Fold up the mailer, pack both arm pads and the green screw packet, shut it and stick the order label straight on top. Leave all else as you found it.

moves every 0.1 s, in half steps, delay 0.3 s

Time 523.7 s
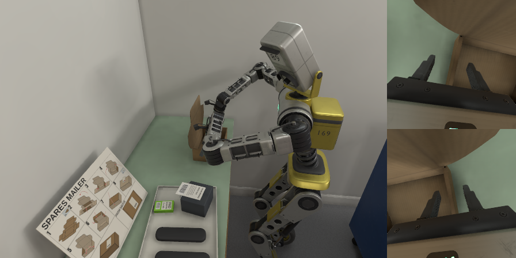C531 R516693578463593506520501598050e595616604 L501692513465593508524500597069e512640438

R521472510498434502500 L502488377497494494500
R521478510500434502500 L501492375497494494500e520482379
R521480510500432502500 L501492375499494494500
R523480511498432504500 L492494376499492494500
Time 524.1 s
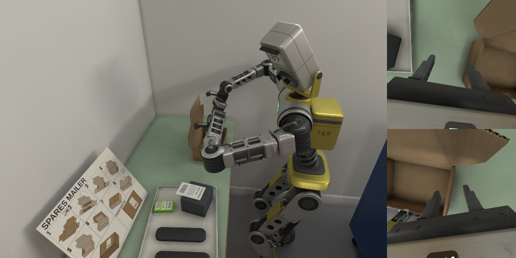C531 R520681580462592489478502598050e606613607 L502682493467594507521500598069e510634421

R525480511498434504500 L482496377497492494500
R525478511500434502500 L470498381497494494500
R525478511500432502500e492494499 L462500384500494496500
R525480511498432502500e484490498 L458502384500494496500
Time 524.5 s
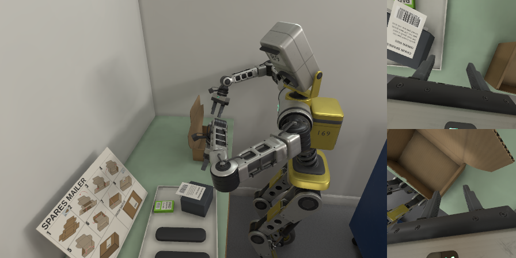C531 R525677582470591471434502576050e611614607 L501680466470595505516500599069e517631394

R524482513498438502500 L458502384497494494500
R515488508500462502500 L458500384497492494500
R504496504500486502500 L458500384500492496500
L458502384500494496500
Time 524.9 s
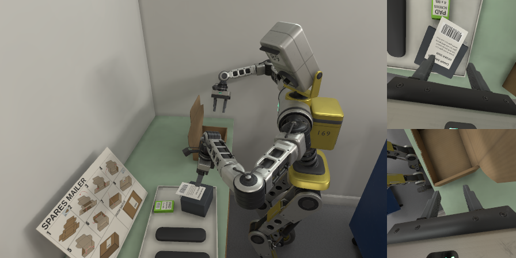C531 R530672585485590459406501535050e610613607 L494680441474596503512500599069e532626373

L458508386498494496500
R500502500 L463524390
L470540401500498498500
L485530437
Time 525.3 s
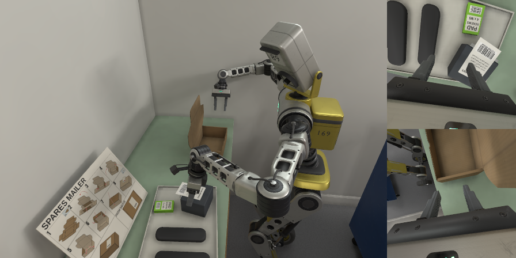C531 R532671585489590457403500524050e609613607 L485681416477597502507500600069e545623363

L495512478
hold
hold
hold
